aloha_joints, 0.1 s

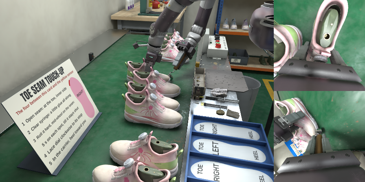R joints 13 50 66 52 -94 -46 -69, 451 -118 61, 26 68 -68, -31 -61 -73, 22. L joints -24 79 18 44 -14 31 -132, 564 -3 38, 18 6 -98, 22 -98 -2, 68. Torso joints 846. Base. Camera 149 1017 512, 38 -80 -46, -91 -42 0
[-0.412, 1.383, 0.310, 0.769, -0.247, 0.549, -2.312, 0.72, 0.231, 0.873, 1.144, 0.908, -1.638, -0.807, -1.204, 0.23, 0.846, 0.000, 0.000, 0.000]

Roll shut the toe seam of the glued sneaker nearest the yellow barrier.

[-0.411, 1.402, 0.307, 0.760, -0.208, 0.544, -2.308, 0.61, 0.235, 0.901, 1.136, 0.891, -1.640, -0.836, -1.208, 0.13, 0.845, 0.000, 0.000, 0.000]
